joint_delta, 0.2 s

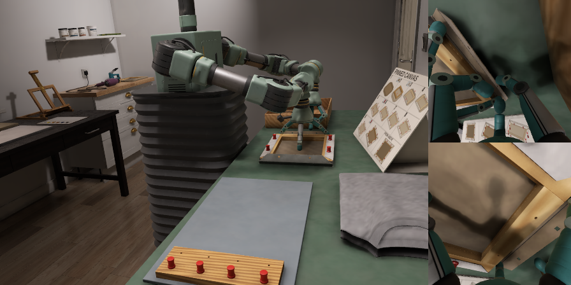R joints 68 -3 -88 84 -147 107 141, 421 126 -2, 1 5 -100, -4 100 5, 142, tips 0 -109 127, 95 55 128, -95 55 129. L joints 61 54 -72 111 -127 93 118, 442 231 34, 1 -26 -97, -4 96 -26, 9, tips 0 0 147, 17 -9 108, -16 -9 109. Torso joints 375. Base. Camera 604 -1254 441, -36 88 -29, 93 36 -8

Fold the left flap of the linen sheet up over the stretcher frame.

R473526519517498465500500t500499499i500500500m500500500 L476521503551489489531501i500500500m500500500 B500500500
